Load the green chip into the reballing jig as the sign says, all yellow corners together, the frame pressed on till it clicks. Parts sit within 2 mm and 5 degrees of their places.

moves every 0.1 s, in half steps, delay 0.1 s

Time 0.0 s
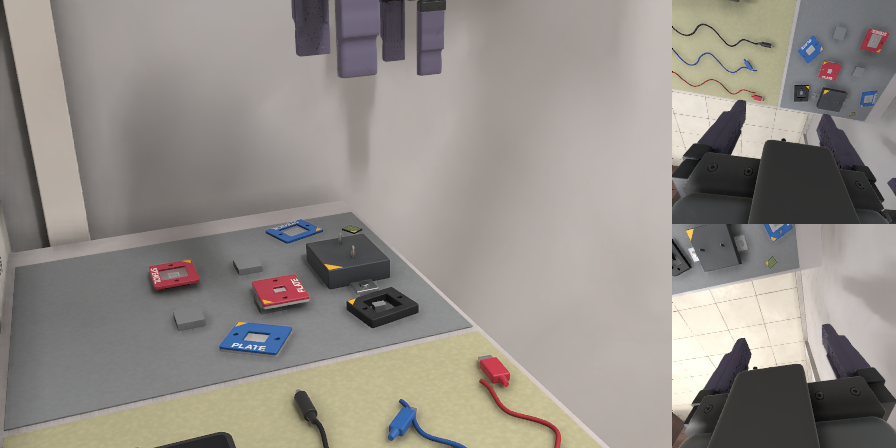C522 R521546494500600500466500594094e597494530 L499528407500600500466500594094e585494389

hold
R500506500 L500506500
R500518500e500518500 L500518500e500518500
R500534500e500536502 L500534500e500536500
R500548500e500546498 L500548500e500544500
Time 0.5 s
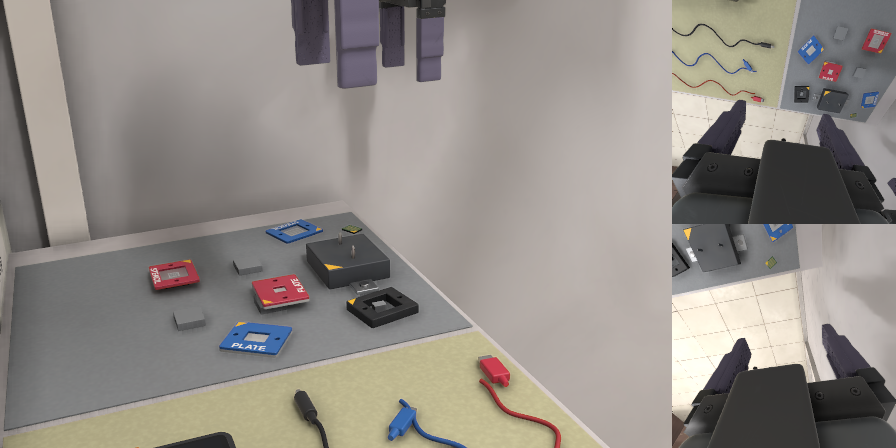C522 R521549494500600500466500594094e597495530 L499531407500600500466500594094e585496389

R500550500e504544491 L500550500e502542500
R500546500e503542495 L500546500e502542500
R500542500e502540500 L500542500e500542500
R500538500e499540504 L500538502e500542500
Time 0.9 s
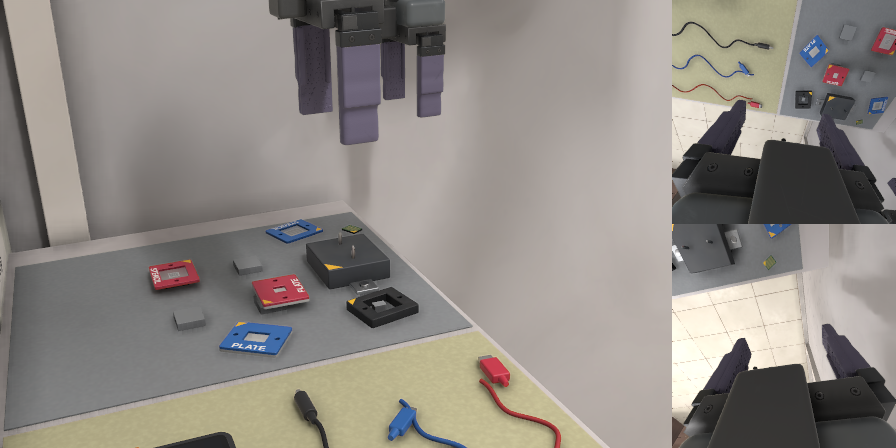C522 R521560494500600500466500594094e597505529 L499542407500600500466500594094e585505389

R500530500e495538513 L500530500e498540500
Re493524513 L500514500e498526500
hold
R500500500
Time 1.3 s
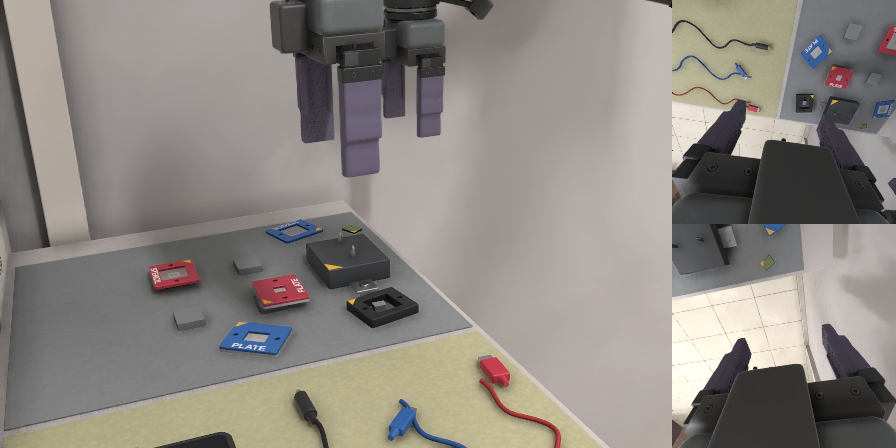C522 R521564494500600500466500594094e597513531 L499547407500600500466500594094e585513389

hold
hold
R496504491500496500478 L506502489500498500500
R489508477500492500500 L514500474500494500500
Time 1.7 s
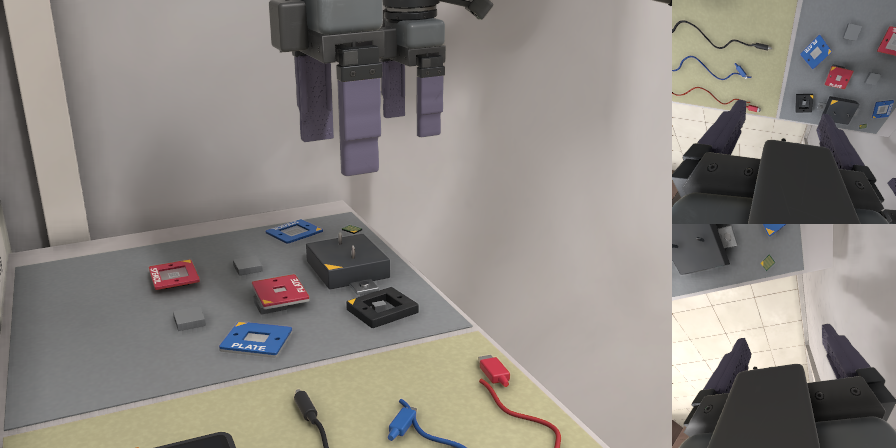C522 R521565494500600500466500594094e597513530 L499547407500600500466500594094e585513389

R475512454500484500500 L525500450500488500500
R461516434500476500500 L536502432500484500500
R455520418500472500500 L542502421500480500500
R452524413500470500500 L542500419500480500500
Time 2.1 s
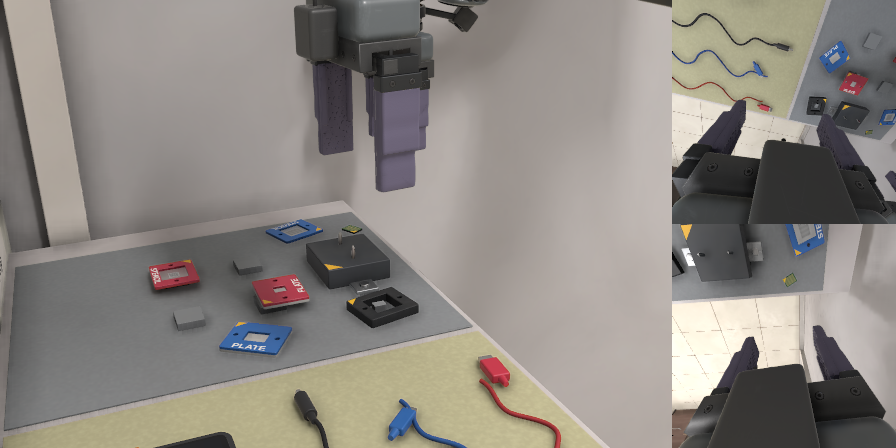C522 R515568483500600500453500588072e590515527 L505547395500600500457500590094e590515385

R452528413500470500500 L542500421500480500500
R452530413498470500500 L539500427500482500500
R452532413498470502500 L529500445498488498500
R452534413500470502500 L518502467498492498500
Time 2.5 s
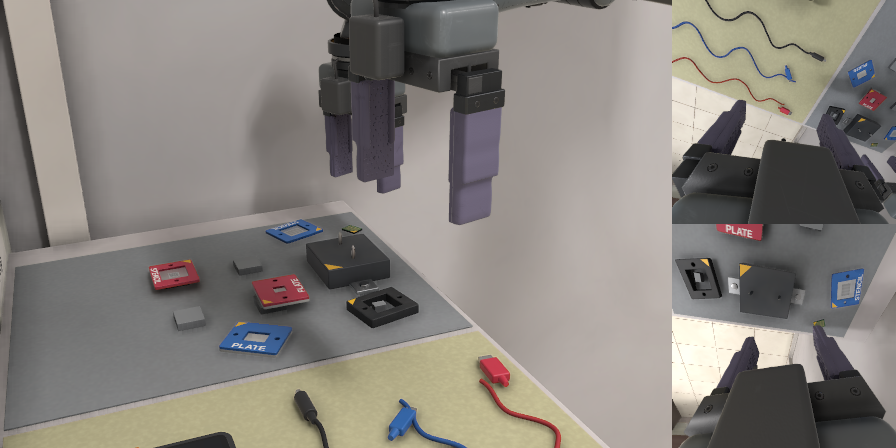C522 R504574463501600500434500575072e577519513 L514547379500600500445499583094e600518380

R451534415500470500500 L507500485
R451532415500470500500 L503500497500498500500
R454532414498468502500
R452530413498468502500
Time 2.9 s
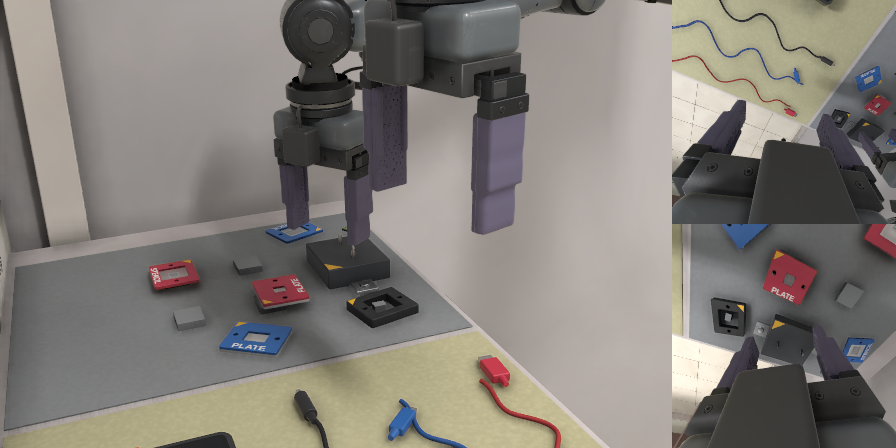C522 R493582444501600501418500557072e567519495 L516547376500600500442500582094e602518378

R451528415500470500500
R451526415500470500500
R454522420500472502500
R461518428500476502500
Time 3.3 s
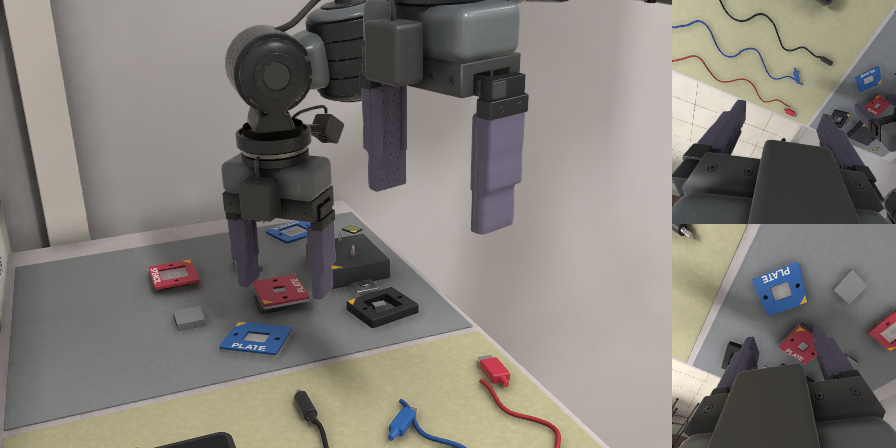C522 R483588425501600501407500537072e555514478 L515547376500600500442500582094e602518378

R472512451498482502500
R485508474498490500500
R495506493500496500500
hold
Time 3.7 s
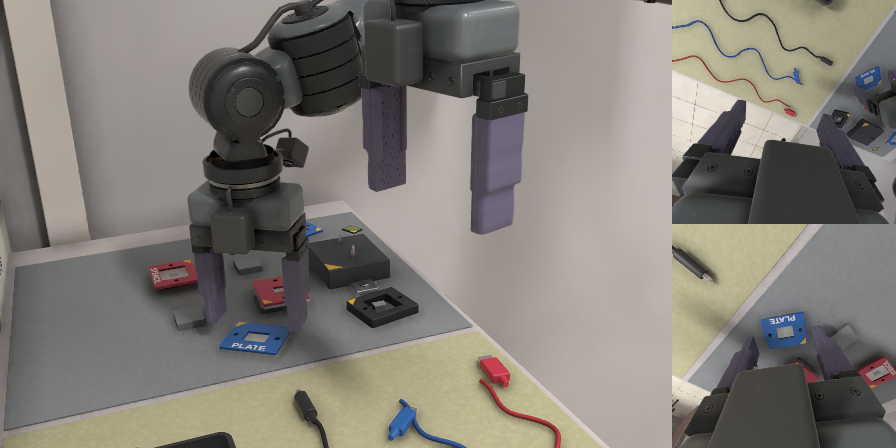C522 R478590416501600500403500526072e545506468 L515547376500600500442500582094e602518378

hold
hold
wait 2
R500508500
R500518500
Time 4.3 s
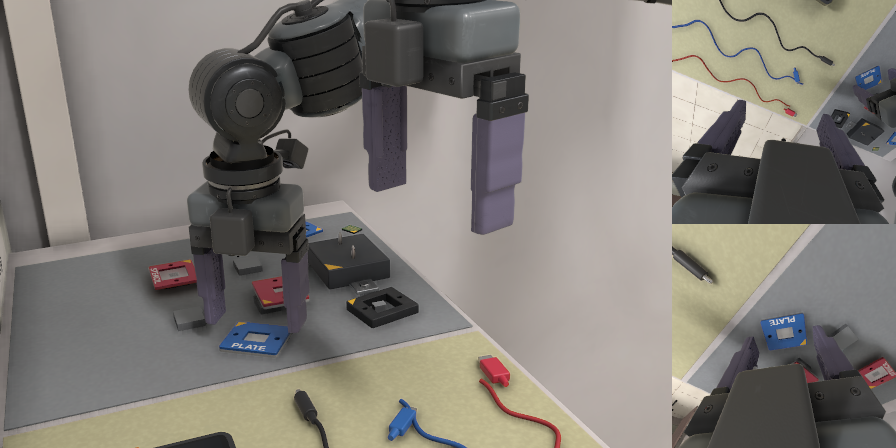C522 R478590416500600500403500526072e545506468 L516547376500600500442500582094e602518378

R500522500
R498520500
R498514500
R498508500
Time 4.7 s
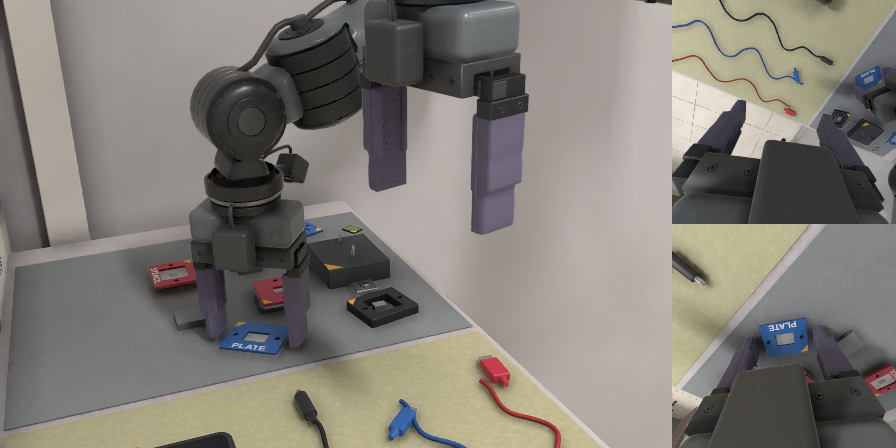C522 R478595416500600500403500525072e543505467 L516547376500600500442500582094e602518378

hold
hold
R500500500500500500478
hold
hold
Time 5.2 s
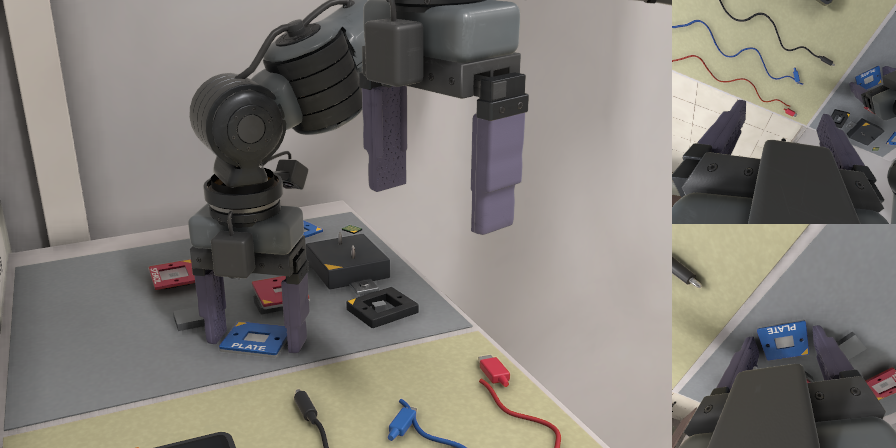C522 R477596416500600500403500526072e543504466 L516547376500600500442500582094e602518378

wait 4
R500500500500500500492
hold
hold
R500486500
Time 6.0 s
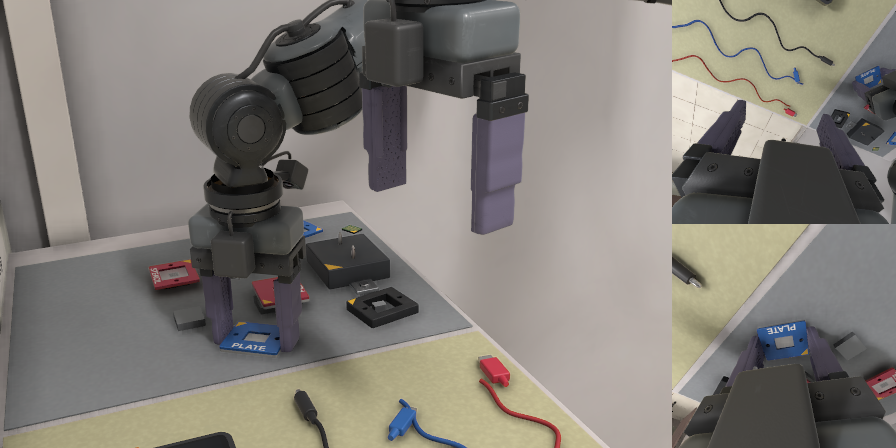C522 R477596416500600500403500526057e543504466 L516547376500600500442500582094e602518378

R500468502500498500500
R503454507500492500500
R507446514500482500500
R517452526500458500500 L500500500
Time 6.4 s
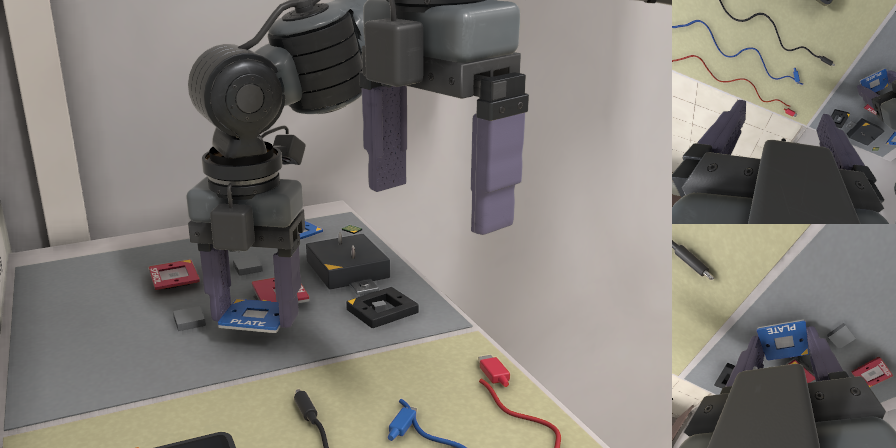C522 R478588417500600500402500521057e545507469 L515547376500600500442500582094e602518378

R524466540500436498500
R528482549500422498500
R530494552500416500500
R530500552500414500500
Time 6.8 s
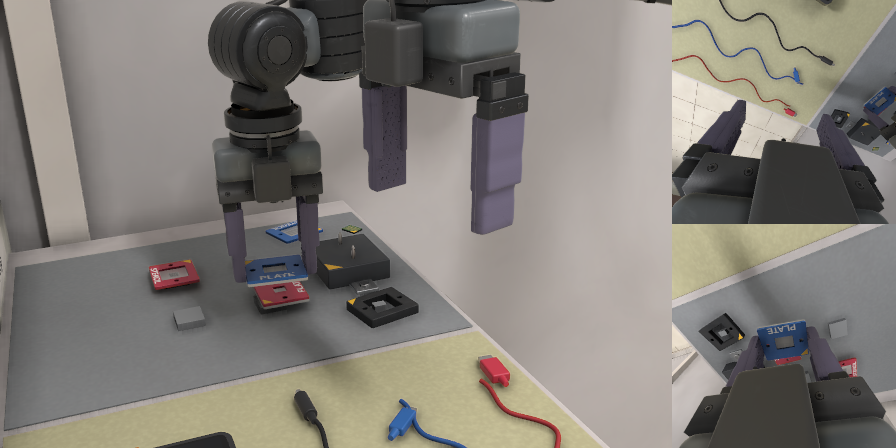C522 R483581426500600500404500472057e552513480 L515547376500600500442500582094e602518378

R531502552500416500500
R529502554500416500500
R529502554500416500500
R530500552500416498500
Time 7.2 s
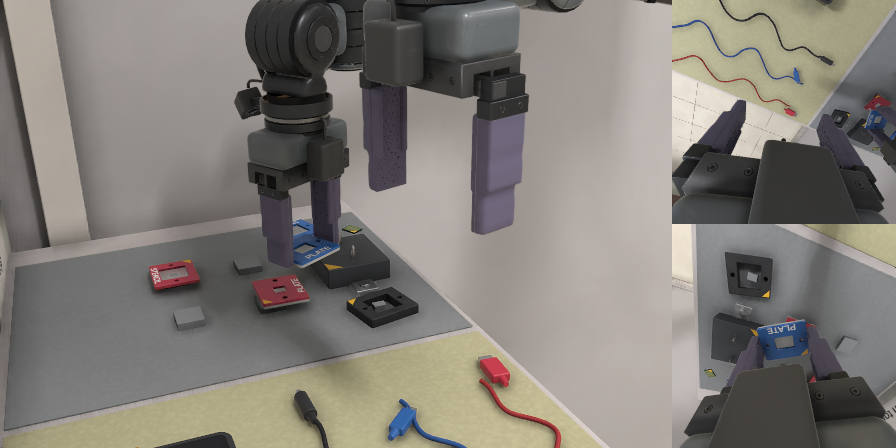C522 R490582437499600500441500419057e560518491 L516547376500600500442500582094e602518378

R531500552500414498500
R530502552500414500500
R530506552500418500500
R525512542500432500500
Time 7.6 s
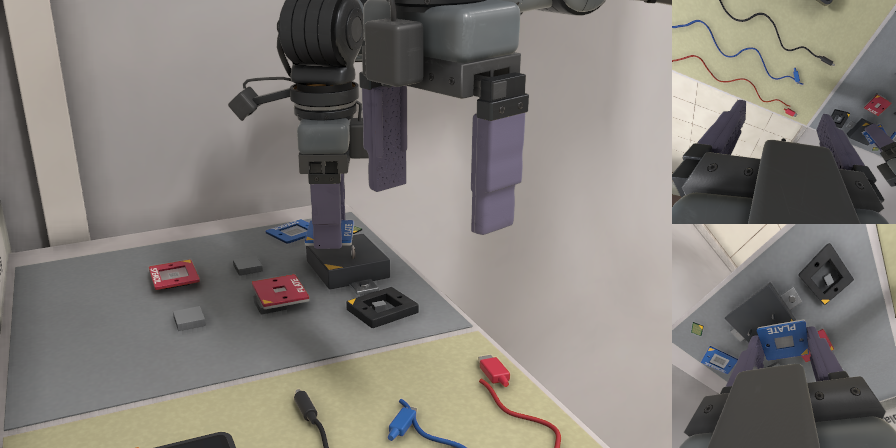C522 R496582449500600500502500400057e567519497 L516547376500600500442500582094e602518378

R518516531500448500500
R509514516500470500500
R503510507
R502504500500498498500
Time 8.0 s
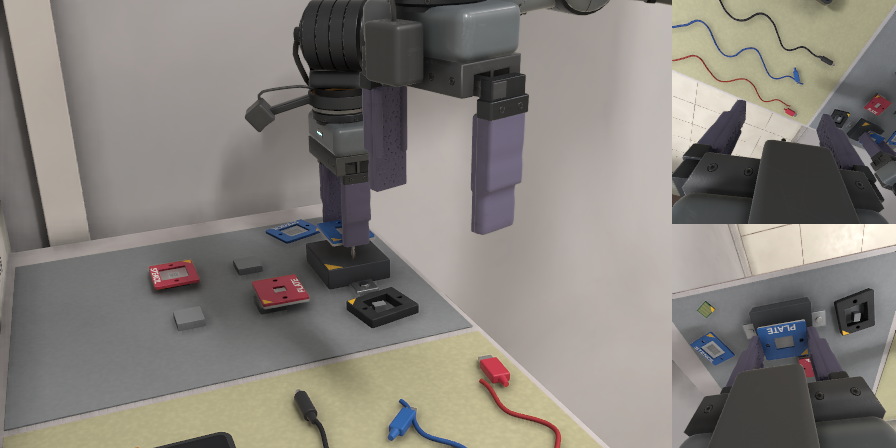C522 R499585455500600500534500406057e570520501 L516547376500600500442500582094e602518378

hold
R498500498
hold
hold
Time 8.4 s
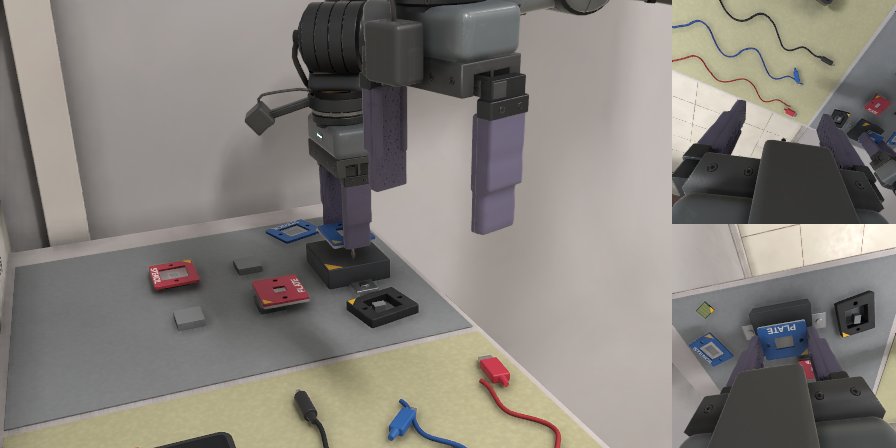C522 R499585455500600500534500406057e570520501 L516547376500600500442500582094e602518378

R500502500
R500504500500502502500
R500506500
R502508500500500500500
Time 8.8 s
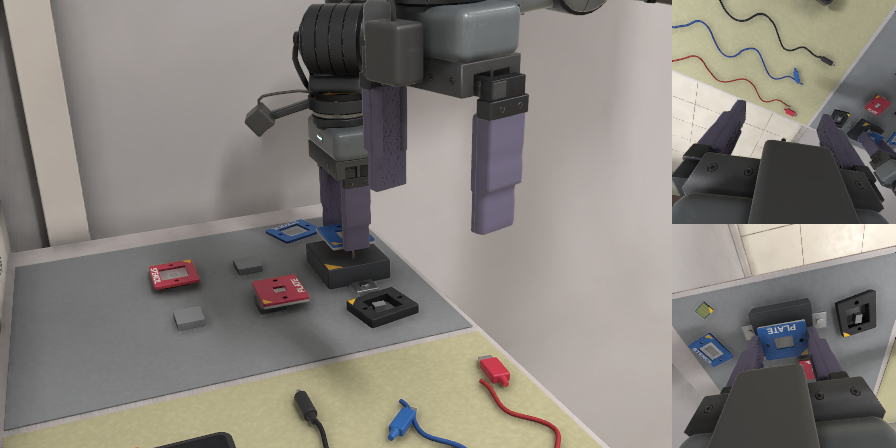C522 R499586455500600500534500406057e570520502 L515547376500600500442500582094e602518378

R500514500
R498516500
R500516502
R500512500e501500506
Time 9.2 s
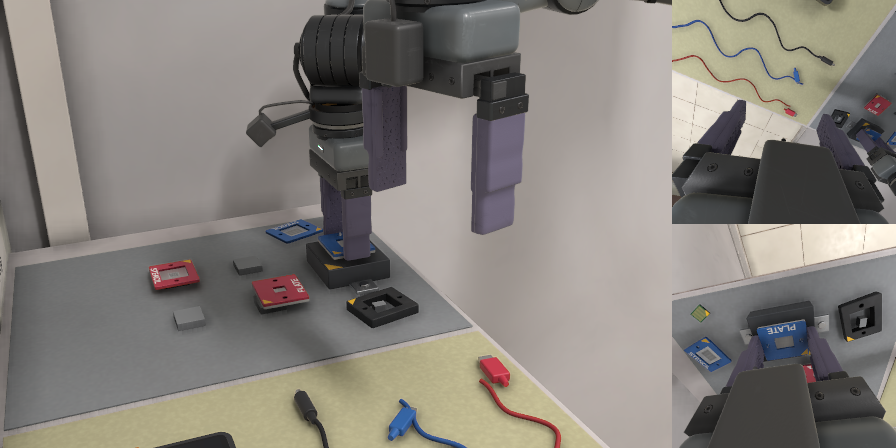C522 R499589455500600500534500406057e568520504 L516547376500600500442500582094e602518378

R500508500
hold
hold
R500504500500500500511
hold
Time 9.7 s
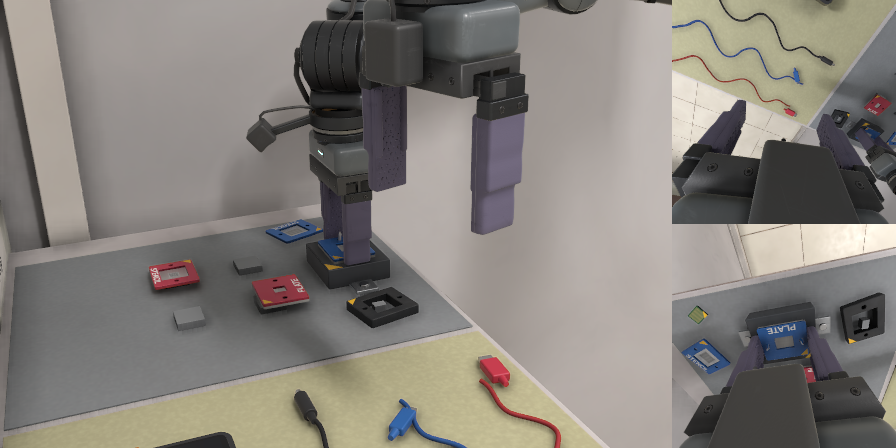C522 R499590455500600500534500406057e568520505 L516547376500600500442500582094e602518378

hold
hold
hold
hold
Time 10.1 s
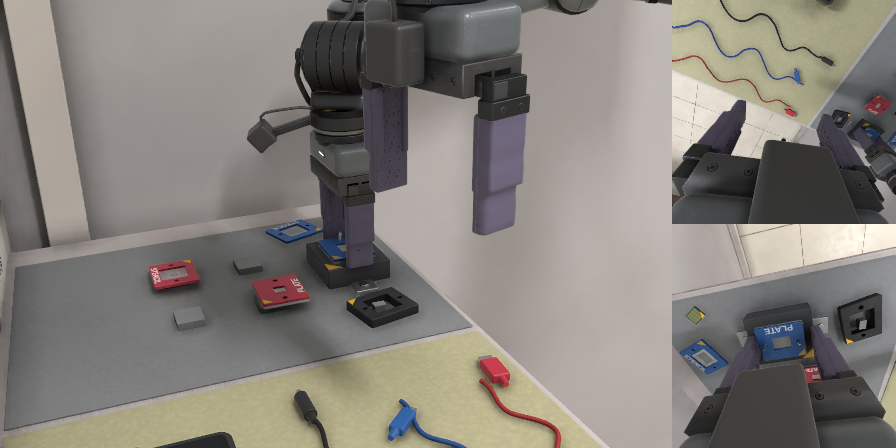C522 R500590454500600500534500406067e568520504 L516547376500600500442500582094e602518378

R499496506
R499482506
R500468502500502500462
R502460502500506500500
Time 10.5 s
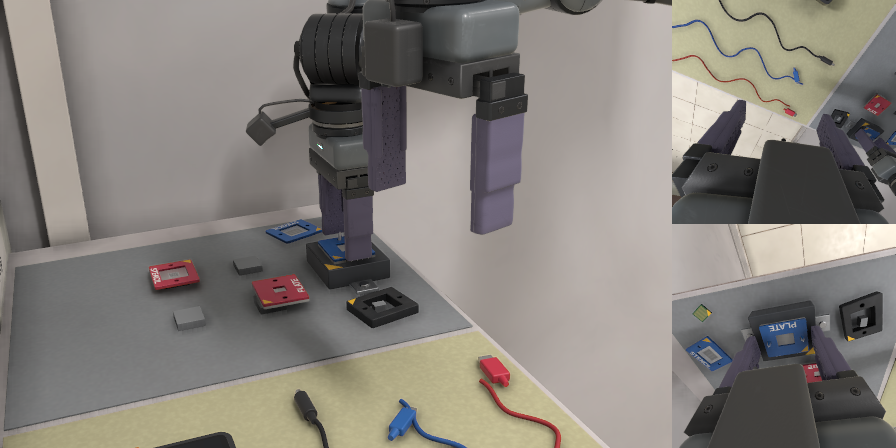C522 R499587455500600500534500406068e569520504 L515547376500600500442500582094e602518378

R502468521500524500500
R504484548500550500500
R505500569500570500500
R506514583500584500500
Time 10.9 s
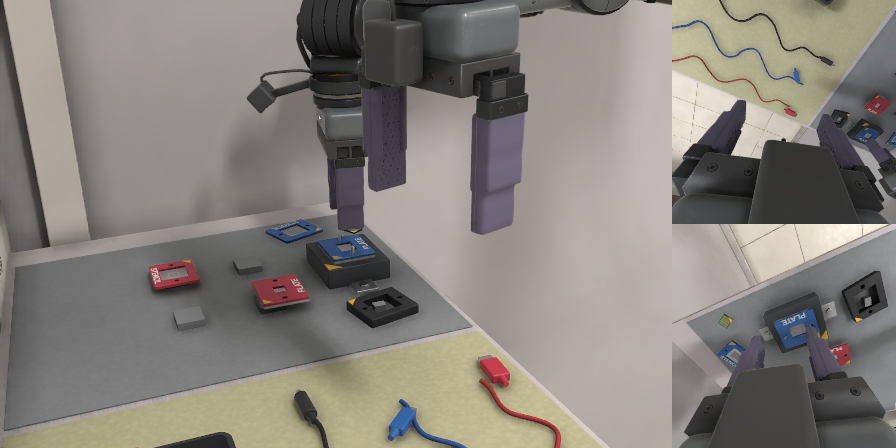C522 R500582462500600500507500400049e575520500 L515547376500600500442500582094e602518378

R504526585500588500500
R504536583502586500500
R504534566502570500500
R503522544500544500500
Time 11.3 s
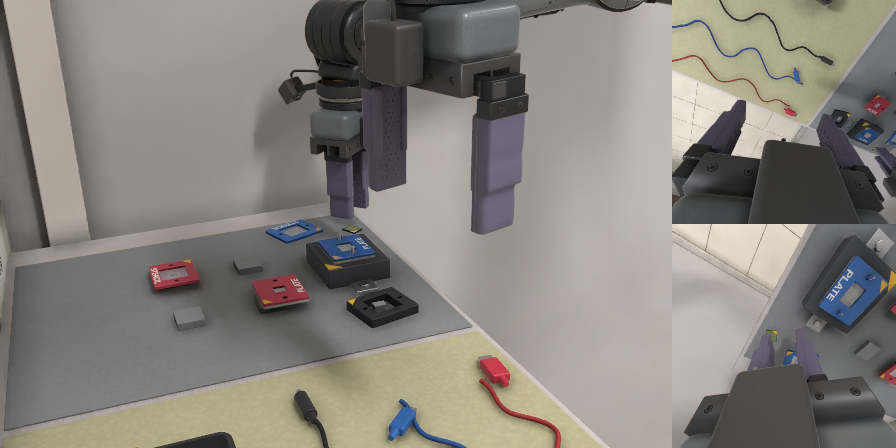C522 R501588480500600500446500416030e584520506 L516547376500600500442500582094e602518378

R502512519500522500500
hold
hold
R500500500
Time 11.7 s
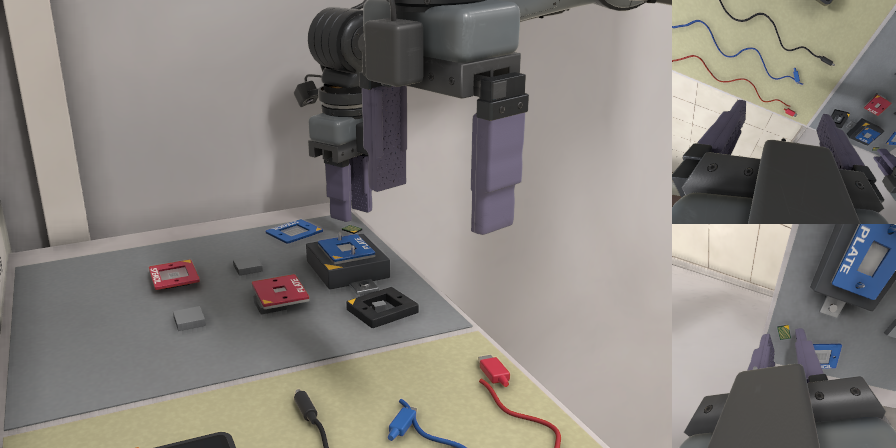C522 R501590484500600500434500425030e585520507 L516547376500600500442500582094e602518378

hold
R500506500
R500514500
R500520500500502500500
R498520500
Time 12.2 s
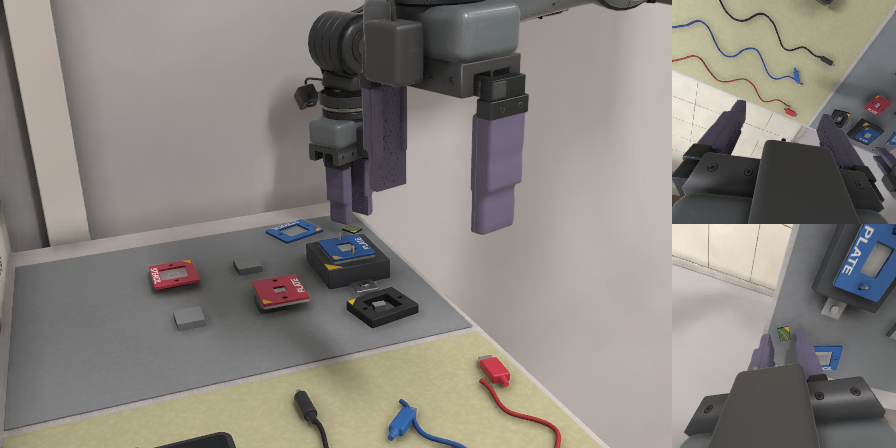C522 R501592484500600500434500425030e585520508 L516547376500600500442500582094e602518378

R500518500
R500512500
R500506500
hold
